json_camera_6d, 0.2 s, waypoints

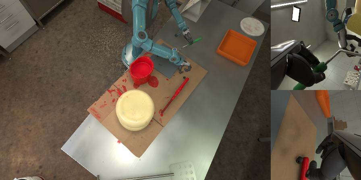R 409 -142 1236, 18 75 63, 95 -30 8, 13, tips 17 27 106, 17 67 108, 6 43 74. L 472 -402 1274, 42 90 -5, 28 -8 96, 16, tips 15 -29 124, 20 -60 125, 5 -60 125. Base. Camera 1160, 4 -36 -93
{"right": {"position": [0.409, -0.142, 1.236], "rotation": [-0.251, -0.584, 0.772, 0.950, -0.300, 0.083], "gripper": 0.013, "thumb": [0.017, 0.027, 0.106], "index": [0.017, 0.067, 0.108], "middle": [0.006, 0.043, 0.074]}, "left": {"position": [0.472, -0.402, 1.274], "rotation": [-0.860, 0.418, 0.291, 0.285, -0.079, 0.955], "gripper": 0.016, "thumb": [0.015, -0.029, 0.124], "index": [0.020, -0.060, 0.125], "middle": [0.005, -0.060, 0.125]}, "base": [0.000, 0.000, 0.000]}

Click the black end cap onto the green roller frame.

{"right": {"position": [0.425, -0.116, 1.253], "rotation": [-0.323, -0.509, 0.798, 0.928, -0.336, 0.162], "gripper": 0.013, "thumb": [0.017, 0.027, 0.107], "index": [0.017, 0.067, 0.107], "middle": [0.006, 0.043, 0.074]}, "left": {"position": [0.472, -0.403, 1.274], "rotation": [-0.860, 0.418, 0.292, 0.286, -0.078, 0.955], "gripper": 0.001, "thumb": [0.016, -0.050, 0.116], "index": [0.020, -0.045, 0.120], "middle": [0.004, -0.052, 0.122]}, "base": [0.000, 0.000, 0.001]}
